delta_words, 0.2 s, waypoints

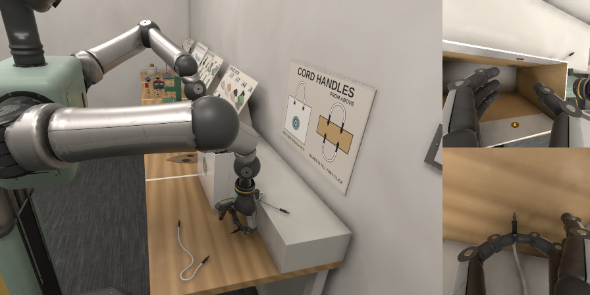R 88 629 679, 0 100 0, -56 0 83, 0, tips 0 -11 130, 23 79 145, 0 5 131, -23 87 141. L 33 451 884, 47 87 -17, 27 -32 -91, 56, tips 0 38 145, 23 -36 147, 0 -36 147, -23 -36 147. Base. Camera 659, 2 45 89, 100 -4 0

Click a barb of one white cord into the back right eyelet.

R right 2 up 11 away 2 tipaway 2 open 1t500510493i500499501m500486490r500501499 L right 2 away 1 open 1t500499500i500500500m500500500r500500500 B500500500
